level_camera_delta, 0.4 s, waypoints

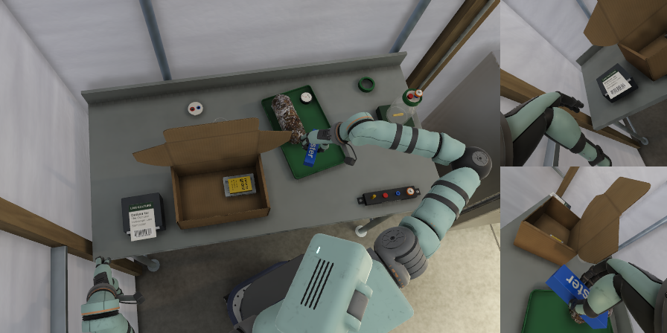R 235 1105 470, 1 100 1, -96 1 30, 26, tips 13 21 104, 18 59 105, 3 59 105. L -320 1083 83, 0 100 0, 47 0 -88, 81, tips 13 10 103, 18 -89 104, 3 -89 105. Base. Camera 1283, 3 94 35, 100 -4 0

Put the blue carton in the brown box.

R411477429500542501485t501510497i499494498m500498499 L499500500 B500500500
